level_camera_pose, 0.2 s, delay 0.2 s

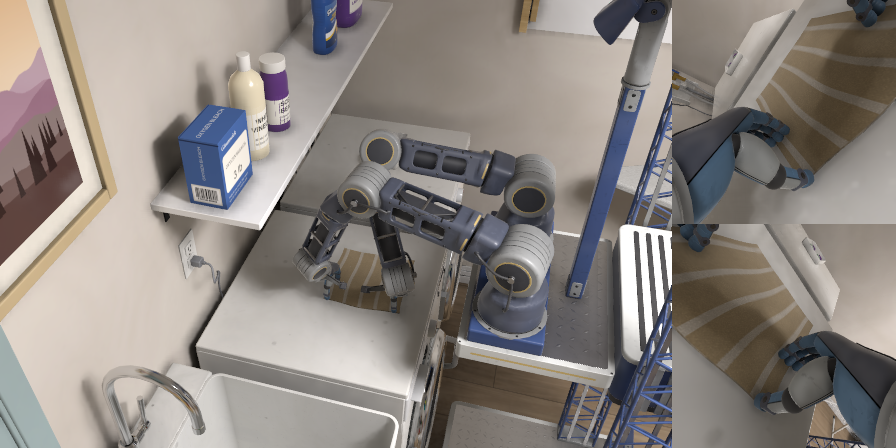R 146 1364 1308, 0 100 0, 21 0 98, 53, tips 13 7 104, 18 72 105, 3 72 105, -10 73 102. L -32 1364 1359, 0 100 1, -35 1 -94, 53, tips 12 -6 105, 18 -72 105, 4 -72 105, -10 -73 102. Camera 1377, -1 64 77, 100 1 0
R537841577500600500521500598053t500500500i500500500m500500500r500500500 L492841590500600501465501406053t500500500i500500500m500500500r500500500

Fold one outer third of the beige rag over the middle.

R537842577500600500521500598044t500505500i500495500m500495500r500495500 L492842590500600500465500406044t500495500i500504500m500505500r500505500
